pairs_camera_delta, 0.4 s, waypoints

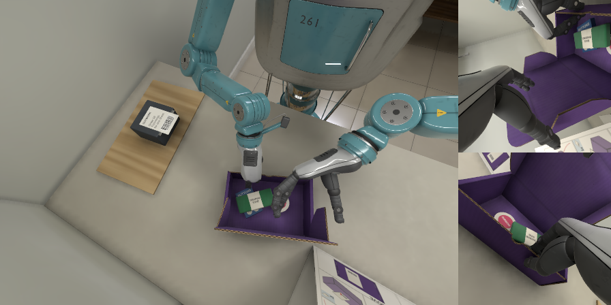R 72 71 610, 11 37 92, -12 93 -36, 0, tips 15 38 124, 21 49 125, 4 50 124. L 156 120 409, -8 98 16, 99 10 -14, 96, tips 15 12 123, 21 -105 124, 4 -106 125. Base. Camera 657, -10 -37 -93

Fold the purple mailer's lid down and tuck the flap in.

R: position x=+2 y=+2 z=+10 rotation rx=+0.6 ry=-0.1 rz=-0.2 thumb thumb_x=+4 thumb_y=+30 thumb_z=-15 index index_x=-3 index_y=-22 index_z=-12 middle middle_x=+1 middle_y=-7 middle_z=-4 | L: position x=-2 y=-16 z=-53 rotation rx=-16.3 ry=-2.0 rz=-3.8 thumb thumb_x=+0 thumb_y=-1 thumb_z=+0 index index_x=+0 index_y=+0 index_z=+0 middle middle_x=+0 middle_y=+0 middle_z=+0
